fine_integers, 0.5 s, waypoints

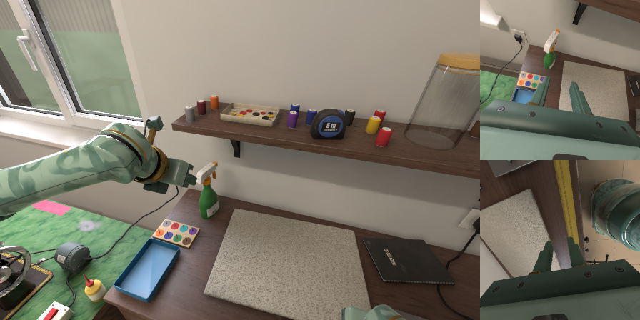R 316 -120 935, 24 1 -97, -97 -1 -24, 29. L 469 283 1147, 67 0 -75, 1 -100 1, 39. Base. Head 18 34. Camera 125 28 1476, 79 26 -56, 31 -95 0
31599,-11952,93497,-20951,20788,-2417,2902,46878,28345,114686,29277,192,11189,3907,0,0,0,3144,5945

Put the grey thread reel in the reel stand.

31598,-11947,93506,-20951,20787,-2417,2902,52275,31348,127037,29250,171,11335,3907,-4,1,1,3135,5963
